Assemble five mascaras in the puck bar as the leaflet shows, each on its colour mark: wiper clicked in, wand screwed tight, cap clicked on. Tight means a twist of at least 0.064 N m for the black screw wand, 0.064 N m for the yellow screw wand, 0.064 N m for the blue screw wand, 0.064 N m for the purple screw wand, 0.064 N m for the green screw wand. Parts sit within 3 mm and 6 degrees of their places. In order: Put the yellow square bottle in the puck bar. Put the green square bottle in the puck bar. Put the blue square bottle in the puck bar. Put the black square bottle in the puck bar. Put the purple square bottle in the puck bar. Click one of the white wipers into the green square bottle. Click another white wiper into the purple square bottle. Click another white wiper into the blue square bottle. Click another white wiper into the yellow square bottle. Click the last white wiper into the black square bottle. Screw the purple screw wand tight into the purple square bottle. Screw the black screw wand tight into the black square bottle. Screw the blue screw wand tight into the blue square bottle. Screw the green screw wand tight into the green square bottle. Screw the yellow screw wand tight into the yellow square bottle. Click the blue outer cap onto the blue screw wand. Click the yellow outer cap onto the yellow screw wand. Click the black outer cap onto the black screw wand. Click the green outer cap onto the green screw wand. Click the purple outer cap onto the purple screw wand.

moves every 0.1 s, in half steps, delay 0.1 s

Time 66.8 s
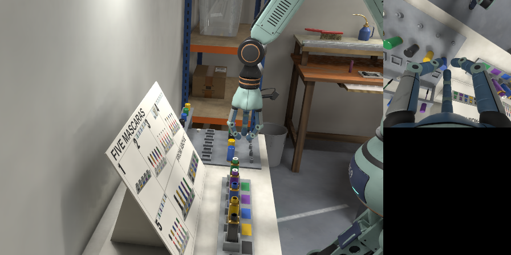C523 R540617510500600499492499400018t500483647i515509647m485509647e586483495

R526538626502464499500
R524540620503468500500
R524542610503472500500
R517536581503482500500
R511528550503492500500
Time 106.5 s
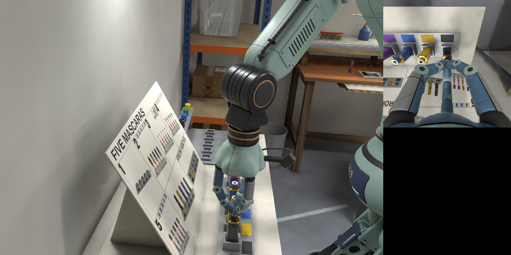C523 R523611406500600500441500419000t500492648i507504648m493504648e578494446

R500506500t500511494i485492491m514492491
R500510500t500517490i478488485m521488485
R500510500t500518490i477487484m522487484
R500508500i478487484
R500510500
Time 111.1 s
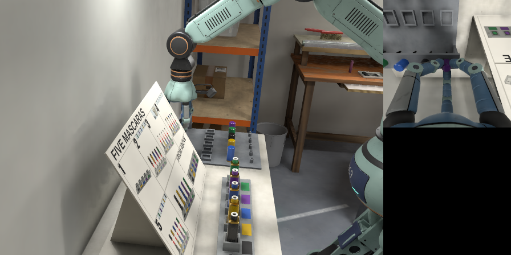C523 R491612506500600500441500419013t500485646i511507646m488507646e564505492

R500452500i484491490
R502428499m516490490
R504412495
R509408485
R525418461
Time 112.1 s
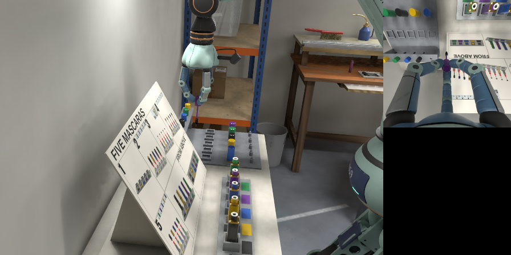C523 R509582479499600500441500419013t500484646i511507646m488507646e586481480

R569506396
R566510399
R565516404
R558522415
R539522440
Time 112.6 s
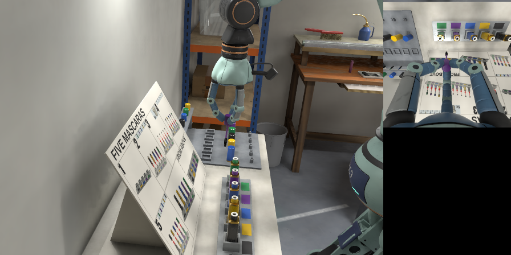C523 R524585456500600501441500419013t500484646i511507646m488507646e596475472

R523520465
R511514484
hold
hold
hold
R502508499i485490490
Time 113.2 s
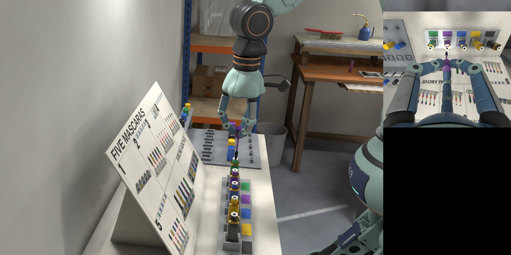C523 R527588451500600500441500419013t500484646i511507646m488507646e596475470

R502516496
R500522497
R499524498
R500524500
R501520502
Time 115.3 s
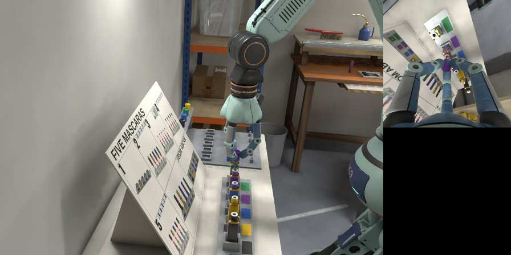C523 R527605451500600500567500426013t500484646i511506646m488507646e587481468

R498524501500398500500
R498522501500408500500
R501520502500424500500
R500520500500456500500
R500518500501488502500
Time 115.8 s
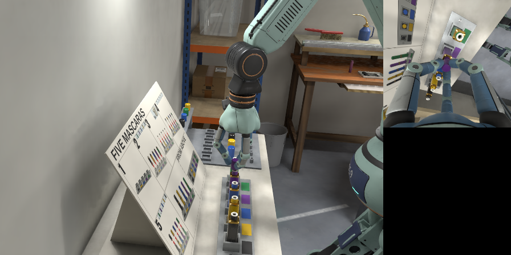C523 R527611451500600500599500488013t500484646i511506646m487506646e583484468

R499510498500522503500
R499504498498550501500
R500502500500580500500
R497502500500602500500
R499502498500614500500
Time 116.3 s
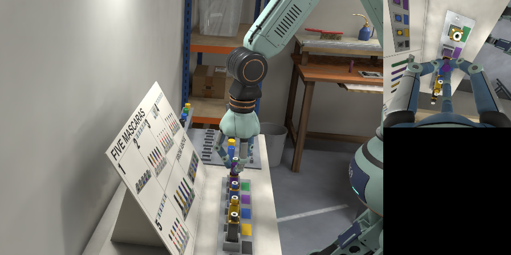C523 R527613451500600500581500441012t500484646i511506646m487506646e583484467

R500502500498618501500
R500502500498618501500
R498502501500616500500
R498502501500618500500
R499502498500616500500
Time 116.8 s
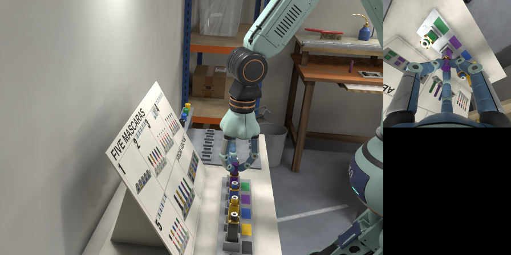C523 R527613451500600500486500401012t500484646i511506646m487506646e582484467

R500502500500616500500i486491491
R500502500498618501500
R500502500498616501500
R498502501500616500500
R498502501500614500500
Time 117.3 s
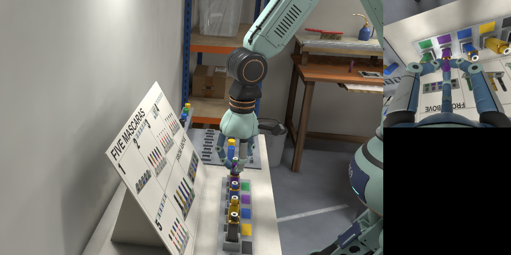C523 R527613451500600500411500455013t500484646i511506646m487506646e582484467

R500502500500616500500
R500502500500618500500
R500502500500616500500
R500502500500616500500
R500502500501614502500
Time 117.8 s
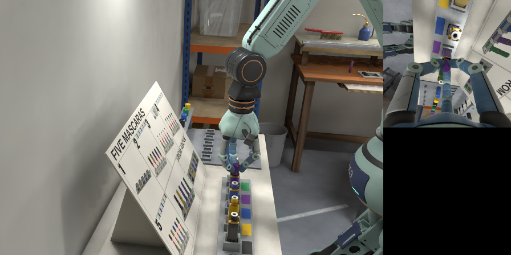C523 R527613451500600500424500565013t500484646i511506646m487506646e582485467

R500502500501614502500
R500502500498614501500
R500502500498614501500
R500502500500614500500
R500502500500616500500
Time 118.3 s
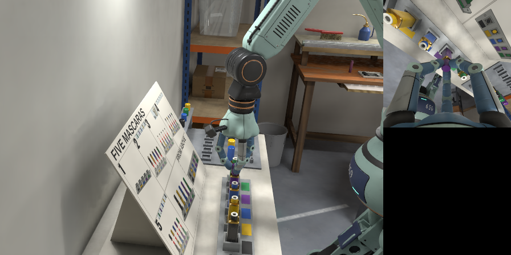C523 R527613451500600500509500600012t500484646i511506646m487506646e582484467

R500502500501612502500
R500502500501592502500
R499502498500566500500t499511495i490493494m512492493
R499502498500534500500t500504498i496498498m504497498
R500502500500510500500t500499500i501500500m499500500
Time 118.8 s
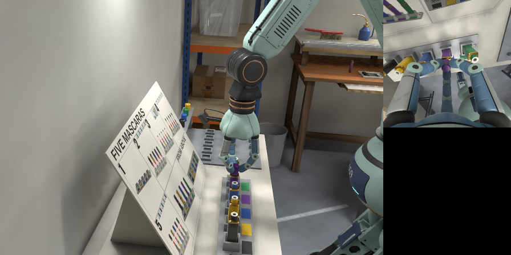C523 R527613451500600500579500561013t500484646i512506646m488507646e582484467

R500502500t500497500i502501500m497501500
Rt500496500i503502500m496502500
Rm497501500
hold
Ri503502500m498501500
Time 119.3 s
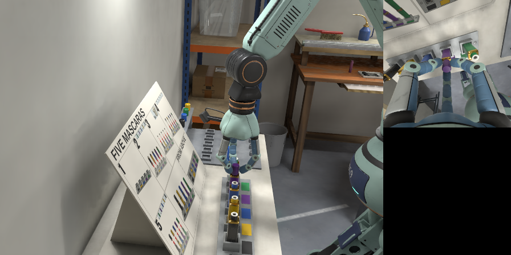C523 R527613451500600500580500560021t500480646i515508646m484509646e582485467

R500500500500496500500i503502500m498502500
R500498500500478500500i503502500
R500498500500454500500t500499501
R500498500500426500500
R500500500500402500500
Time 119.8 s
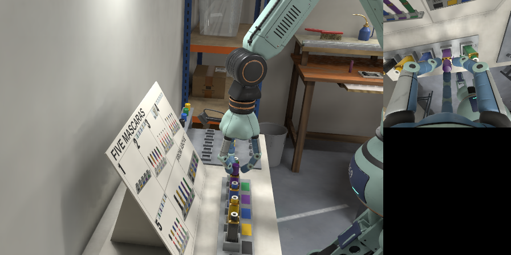C523 R527613451500600500556500583026t500479647i518510646m482510646e582484467

R500500500500392500500
R500500500500390500500
R500500500500390500500
R500500500502390499500
R500500500500392497500
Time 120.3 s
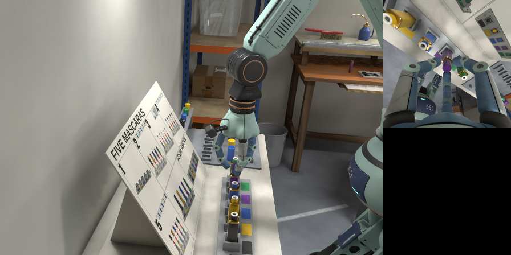C523 R527613451499600500469500595027t500478647i518510646m481511646e582484467

R500500500499392498500
R498500501500392500500
R500500500500392500500
R499500498500392500500
R500500500500392500500
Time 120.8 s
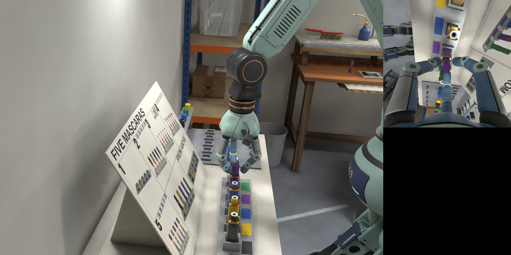C523 R527613451500600500401500514027t500478647i518510646m481511646e582484467

R500500500502392499500
R500500500502390499500
R500500500500390500500
R500500500499392498500
R500500500502392499500
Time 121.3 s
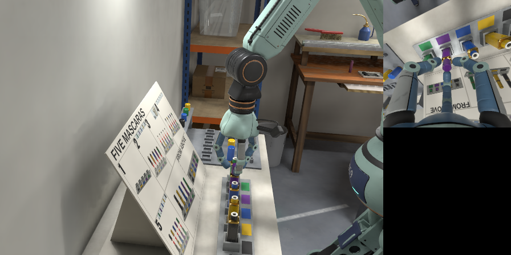C523 R527613451500600500429500429027t500478647i518510646m481511646e582484467

R500500500500396500500t500506500i496498501m504498501
R500500500500414500500
R500500500500438500500t500506500i496498500m504498500
R500500500500466500500t500506500i494497500m505497500
Rt500506500m505497500
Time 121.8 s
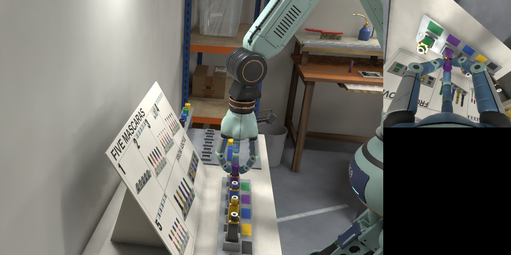C523 R527613451500600500500500400017t500485647i515508647m485509647e582484467

Rt500502499i498499499m502499499
Rt500506496i492495495m508495495
R500502500500504500500t500511493i485491490m515491490
R500502500500524500500t500515492i482489488m518489488
R500504500500548500500t500514493
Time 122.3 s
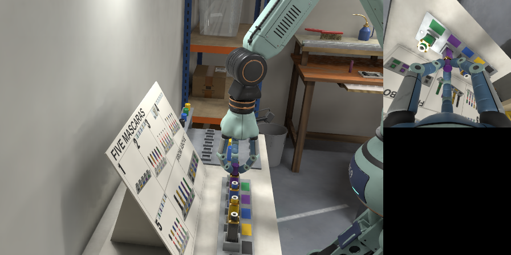C523 R527613451500600500498500400013t500487646i513508647m487508646e582484467

R500504500500574500500m517490490
R500502500500598500500i482491490
R500502500500608500500m516490490
R499502498500608500500
R499502498500608500500
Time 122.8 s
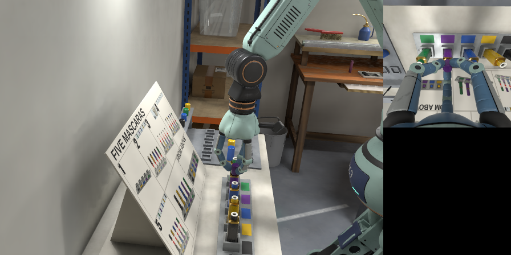C523 R527613451500600500426500432013t500487646i513506646m488508646e582485467

R500502500500610500500
R500502500498610501500
R498502501498610501500
R498502501500610500500
R500502500500608500500
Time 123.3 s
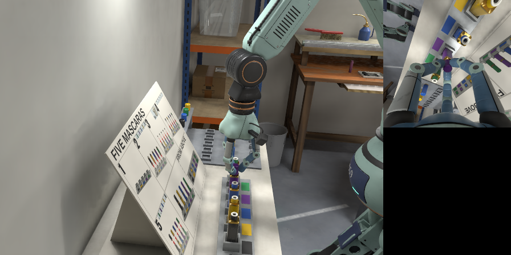C523 R527613451500600500407500537013t500487646i514507646m488508646e582485467

R500502500501608502500
R500502500501610502500i481492489m515489490
R500502500500608500500
R500502500500610500500
R498502501500608500500
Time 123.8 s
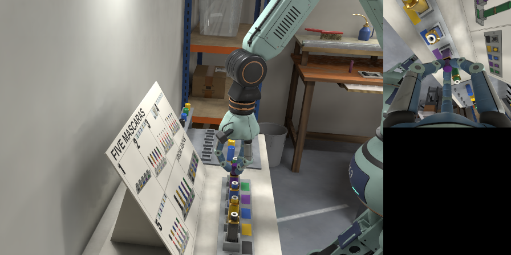C523 R527614451500600500473500596013t500487646i513507646m487507646e582485467

R500502500501610502500
R500502500501610502500
R500502500500604500500
R500502500500586500500
R500502500500562500500t500510495i486494493m512492493
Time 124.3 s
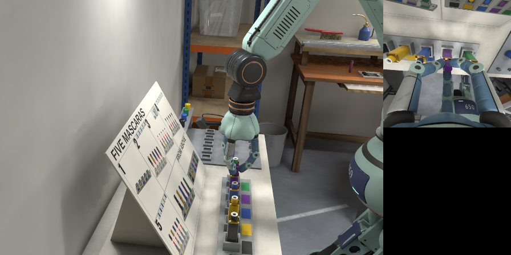C523 R527614451500600500565500576013t500487646i513507646m487507646e582485467

R500502500501534502500t500504499i495498498m504497498
R500502500501512502500t500499500i501500500m499500500
R500502500500502500500t500497500i503502500m497501500
Rt500495500i504502500m496502500
Rt500493500i505503500m495503500
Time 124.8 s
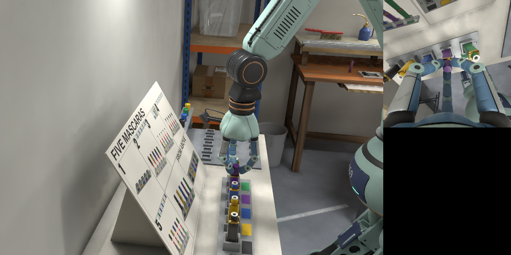C523 R527614451500600500580500559018t500484647i515508647m485508646e582485467

Ri503502500
Rt500497500m498501500
R500498500500496500500
R500496500500476500500
R500496500500452500500
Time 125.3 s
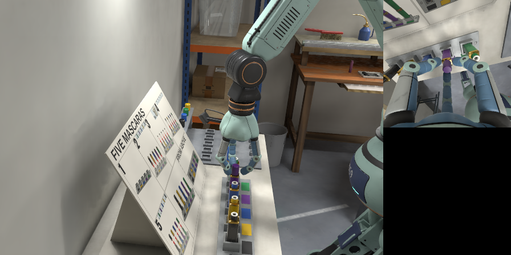C523 R527614451500600500578500562027t500478647i519510647m481511646e582485467

R500498500500426500500
R500500500500404500500
R500500500500392500500
R500500500500390500500
R500500500499392498500
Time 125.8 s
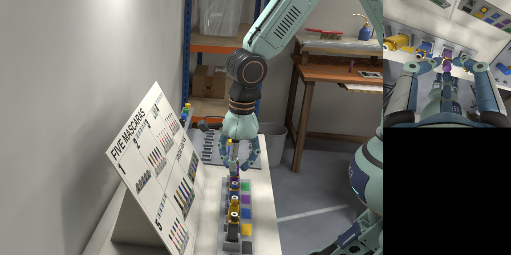C523 R527613451500600500509500600027t500478647i519510647m481511646e582484467

R500500500500392497500
R498500501500392500500
R500500500500390500500
R501500502500392500500
R500500500500392500500
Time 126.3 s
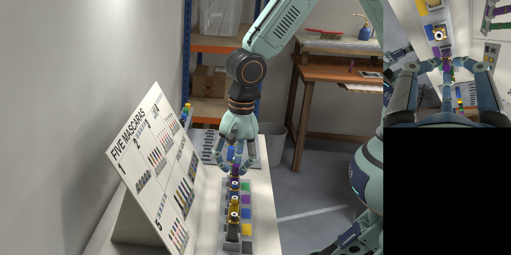C523 R527613451500600500420500560027t500478647i519510647m481511646e582485467

R500500500500390500500
R500500500502390499500
R500500500502392499500
R500500500500392500500
R500500500499392498500
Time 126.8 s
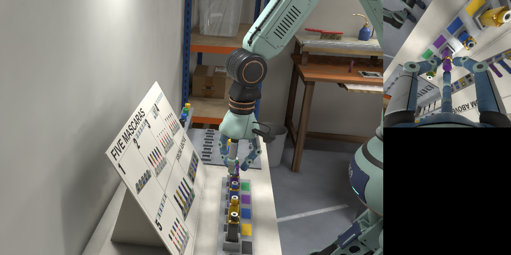C523 R527613451500600500407500463027t500478647i519510647m481511646e582484467

R500500500502390499500
R500500500500390500500
R500500500500396500500
R500500500500414500500
R500500500500438500500t500505500i496498500m504498500
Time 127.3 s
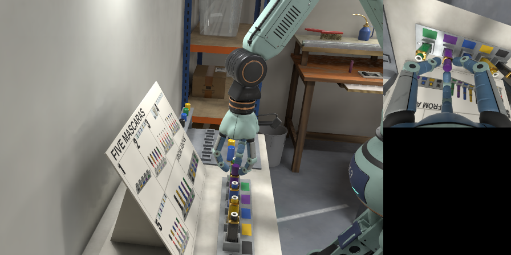C523 R527613451500600500479500402027t500478647i519510647m481511646e582484467

R500500500500466500500
Rt500505500i496498500m504498500
Rt500505500i495498500m504498500
Rt500505500i496498500m504498500
Rt500505500i498499500m504498500
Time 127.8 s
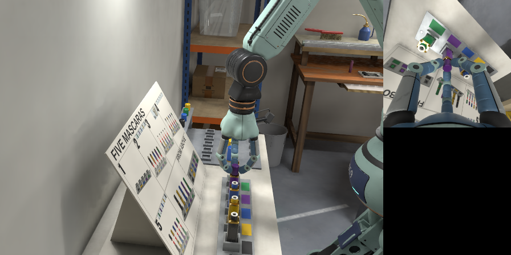C523 R527613451500600500501500400017t500485647i514508647m485508647e582484467

Rt500503498i496497497m504498498
Rt500508495i488493493m510494494
Rt500512493i483490490m515491490
Rt500510495i487493493m512493493
R500500500500504500500
R500502500500522500500
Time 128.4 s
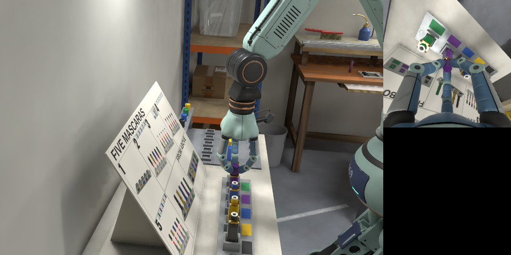C523 R527613451500600500500500400013t500486646i513507646m487508646e582484467

R500504500500546500500
R500504500500576500500
R500502500500598500500i487493493
R500502500500606500500t500511494i485492491m513492492
R499502498500610500500t500513494i483491490m515491491
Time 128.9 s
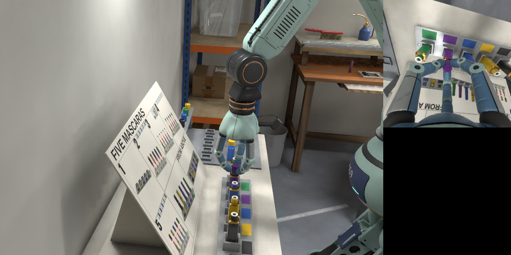C523 R527614451500600500441500419013t500486646i513507646m487508646e582485467

R499502498500608500500t500513493m516490490
R500502500500610500500i483490490
R500502500498610501500
R498502501498610501500
R498502501500608500500
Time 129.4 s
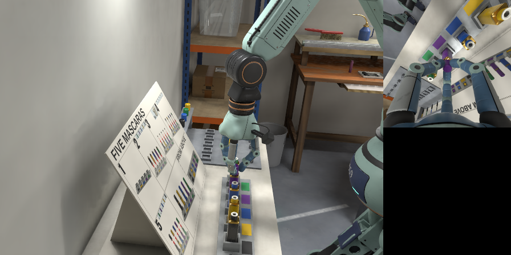C523 R527614451500600500400500508013t500486646i513507646m487507646e582485467

R500502500500608500500
R500502500500610500500
R500502500500610500500
R500502500501610502500
R500502500501608502500
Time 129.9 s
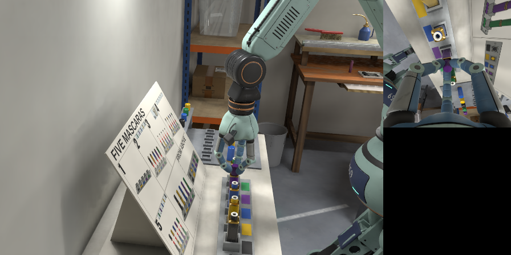C523 R527614451500600500455500589013t500486646i513507646m487507646e582485467

R500502500500608500500
R498502501500610500500
R498502501500608500500i480494490m513488491
R500502500501604502500i479497490m511487492
R500502500501586502500i478498490m510485492
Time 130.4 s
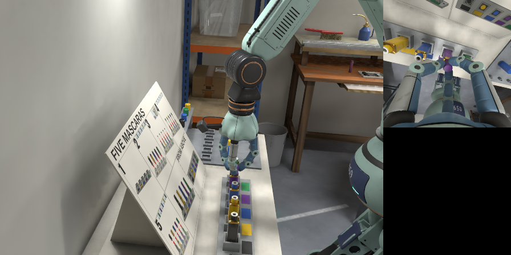C523 R527614451500600500559500581013t500487646i515502646m491511645e582485467

R501502502500564500500i478500490
R501502502500536500500m509481491
Ri479503491m508479490
R500500500t501513494i480505492m508478490
hold
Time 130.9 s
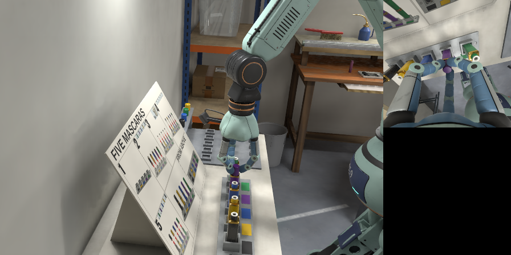C523 R527614451500600500580500560012t500487646i513501645m490513645e582485467

Rt501510495i485501493m509484492
Rt500503498i495501498m503494498
Rt500499500i501500500m499500500
Rt500497500i503502500m497501500
Rt500495500i504503500m496502500
Rt500494500i505507501m493500501
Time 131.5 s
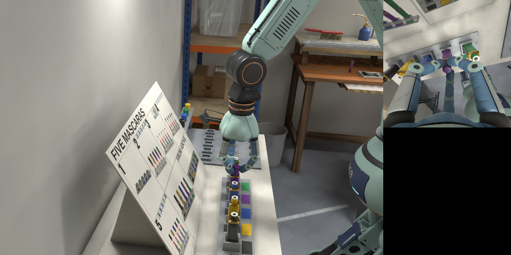C523 R527614451500600500580500560018t500483646i515502645m488514646e582485467

Ri504508501m494498500
Rm496497500
R500500500500498500500m498497500
R500498500500484500500i500502501
R500496500500468500500
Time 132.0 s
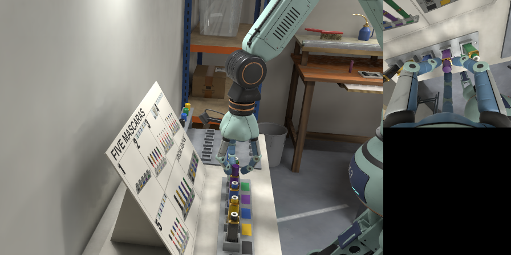C523 R527614451500600500579500562027t500479646i519509646m482512646e582485467

R500498500500448500500
R500500500500434500500
R500500500500440500500
R500500500500456500500t500504501i495498500m503498501
R500500500499476498500
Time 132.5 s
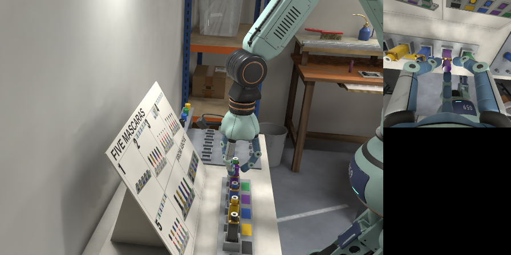C523 R527614451500600500541500591027t500479646i519510647m482511646e582485467

Rt500505500i495497500m504497500
R500500500500500500500t500506500i495497500m505497500
Rt500506500i495497500m505497500
Rt500501499i498499499m501499499
Rt500505496i492495495m508495495
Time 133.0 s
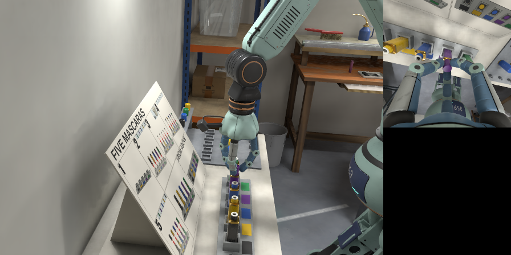C523 R527613451500600500535500594015t500485648i513508648m486509648e582485467

Rt500511494i485491491m514491491
R500500500500502500500t500514493i482490489m518490489
R500502500500516500500t500514493
R500504500500532500500
R500502500500554500500
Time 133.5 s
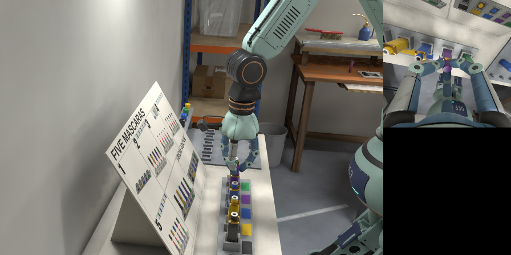C523 R527614451500600500546500589013t500486646i512506646m488509646e582485467

R500502500500566500500m516489490
R500502500500558500500
R500502500500544500500i480495489m512486491
R498502501500526500500
Ri478498489m510483491
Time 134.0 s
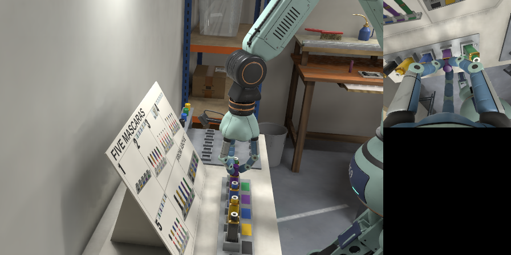C523 R527614451500600500579500561013t500486646i514503646m491511645e582485467

R500500500
Ri479499490m510482491
Rt500510495i486496493m510489493
Rt500503499i494500498m503495498
Rt500499500i501501500m499501500
Rt500497500i503502500m497501500
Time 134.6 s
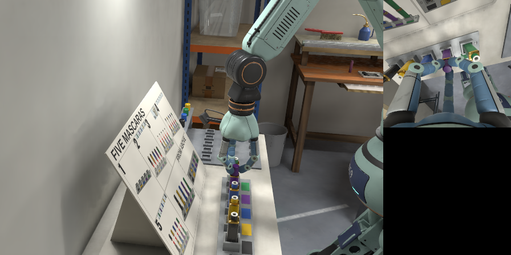C523 R527614451500600500580500560014t500485646i514503646m490512646e582485467

Rt500495500i504503500m496502500
Rt500494500i504506500m494500500
Rt500496500m494499500
Ri501505500m496498500
R500500500500496500500
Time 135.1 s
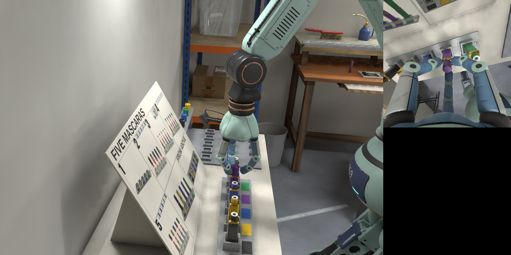C523 R527614451500600500580500560026t500479646i519508646m483512646e582485467

R500498500500484500500i500502501m499499501
R500496500500468500500
R500498500500448500500
R500500500500434500500
R500500500500440500500
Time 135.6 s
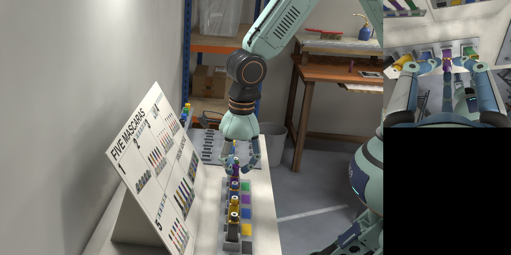C523 R527614451500600500559500581027t500479646i519511647m482511647e582485467

R500500500500456500500t500504501i495497500m505497500
R500500500500476500500
Rt500505500i495497499m505497499
Rt500506500i495497500m505496500
Rt500506500i495497500m505497500
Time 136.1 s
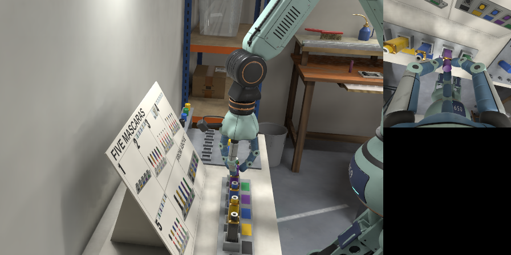C523 R527614451500600500534500594017t500483647i514508647m486509647e582485467

Rt500502499i497498499m503498499
Rt500507496i490494494m509494494
Rt500512492i484491489m516490489
R500500500500502500500t500514492i482490488m517490488
R500502500500516500500i483491489
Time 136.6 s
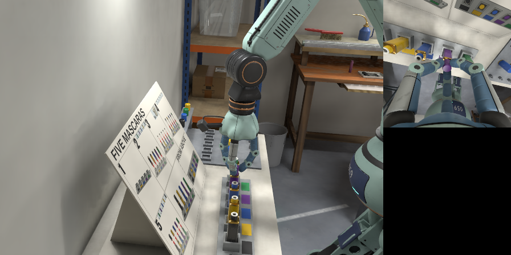C523 R527614451500600500535500594013t500485646i513507646m488507646e582485467

R500504500500534500500m516491490
R500502500500554500500
R500502500500566500500m514489491
R500502500500558500500t500511495i484494492m511489493
R498500501500544500500t500509496i485497493m507489494
